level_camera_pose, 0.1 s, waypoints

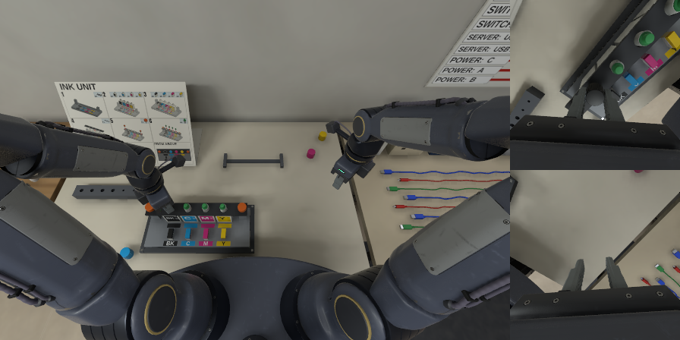R 245 572 334, 0 100 0, 73 0 69, 35. L -258 633 286, 0 100 0, 58 0 -82, 28. Base. Head 0 57. Camera 1545, 0 84 54, 100 0 0
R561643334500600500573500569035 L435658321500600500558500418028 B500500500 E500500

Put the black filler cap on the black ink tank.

L436659322500600500469500405023 B501499499 E500497
